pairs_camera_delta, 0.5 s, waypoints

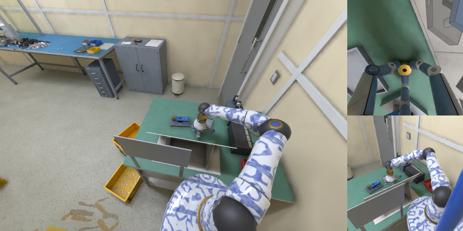R 177 128 888, 0 66 75, -95 24 -21, 23, tips 0 -20 146, 16 9 146, -17 10 146. Base. Head 11 49. Camera 767, 0 -66 -75

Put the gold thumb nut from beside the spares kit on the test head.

position x=-15 y=-66 z=-49 rotation rx=-0.3 ry=-10.2 rz=-11.5 grip=-15 thumb thumb_x=+0 thumb_y=+13 thumb_z=-6 index index_x=-16 index_y=-9 index_z=-9 middle middle_x=+17 middle_y=-10 middle_z=-9 | base forward=+0 left=+0 turn_left=+0.0
